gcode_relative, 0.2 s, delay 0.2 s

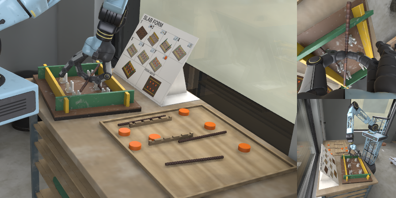R 637 221 907, -15 27 -95, -54 78 30, 1, tips 0 -14 158, 30 95 176, 0 11 161, -30 94 176. Camera -492 -1059 1556, 70 60 -39, 67 -74 6

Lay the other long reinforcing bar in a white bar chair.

G91 G1 X-0.4 Y17.9 Z1.8 A0.5 B0.2 C6.2 S0.0
